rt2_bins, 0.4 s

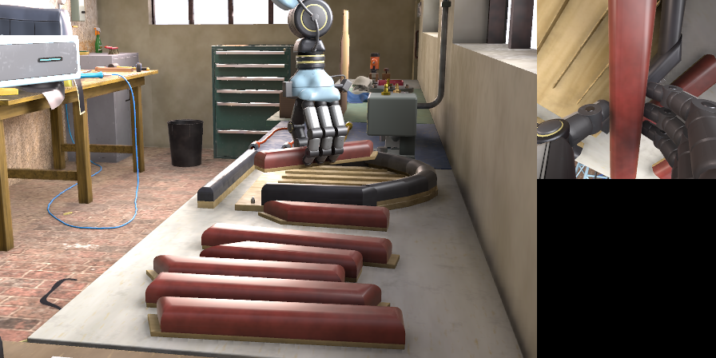R 523 541 126, 4 -3 -100, 78 -63 5, 39, tips 0 -32 175, 30 30 177, 0 30 177, -30 31 177. Camera 1007 -845 394, -38 90 -22, 92 39 0

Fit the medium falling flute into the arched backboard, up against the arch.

0 117 152 122 129 126 69 214 128 128 128 128 128 128 128 128 128 128 128 128
